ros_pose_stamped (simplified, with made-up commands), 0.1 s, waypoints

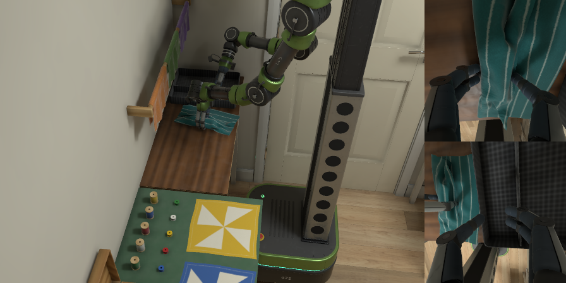R 413 -247 97, 27 16 -95, 0 -99 -17, 35, tips 0 -27 145, 12 25 146, -12 25 146. L 451 -67 20, 0 0 -100, -20 -98 -1, 53, tips 0 36 146, 12 -34 147, -12 -34 147. Base. Camera 181 1669 1506, 10 -73 -68, -99 -13 0
right_pose: {position: {x: 0.4126, y: -0.2467, z: 0.0968}, orientation: {x: -0.987, y: 0.010, z: -0.138, w: 0.083}}
right_gripper: {position: 0.0351}
right_thumb: {thumb_x: 0.0000, thumb_y: -0.0269, thumb_z: 0.1452}
right_index: {index_x: 0.0115, index_y: 0.0253, index_z: 0.1464}
right_middle: {middle_x: -0.0115, middle_y: 0.0255, middle_z: 0.1463}
left_pose: {position: {x: 0.4511, y: -0.0665, z: 0.0197}, orientation: {x: -0.995, y: 0.102, z: 0.000, w: 0.002}}
left_gripper: {position: 0.0530}
left_thumb: {thumb_x: 0.0000, thumb_y: 0.0357, thumb_z: 0.1457}
left_index: {index_x: 0.0115, index_y: -0.0343, index_z: 0.1466}
left_middle: {middle_x: -0.0115, middle_y: -0.0345, middle_z: 0.1470}
base: {forward: 0.0000, left: 0.0000, turn_left: 0.000}

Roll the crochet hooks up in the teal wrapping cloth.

right_pose: {position: {x: 0.4123, y: -0.2463, z: 0.0970}, orientation: {x: -0.987, y: 0.010, z: -0.138, w: 0.083}}
right_gripper: {position: 0.0356}
right_thumb: {thumb_x: 0.0000, thumb_y: -0.0279, thumb_z: 0.1450}
right_index: {index_x: 0.0115, index_y: 0.0256, index_z: 0.1464}
right_middle: {middle_x: -0.0115, middle_y: 0.0256, middle_z: 0.1462}
left_pose: {position: {x: 0.4517, y: -0.0629, z: 0.0189}, orientation: {x: -0.995, y: 0.102, z: 0.000, w: 0.003}}
left_gripper: {position: 0.0378}
left_thumb: {thumb_x: 0.0000, thumb_y: 0.0280, thumb_z: 0.1457}
left_index: {index_x: 0.0115, index_y: -0.0265, index_z: 0.1467}
left_middle: {middle_x: -0.0115, middle_y: -0.0250, middle_z: 0.1471}
base: {forward: 0.0004, left: -0.0004, turn_left: 0.000}
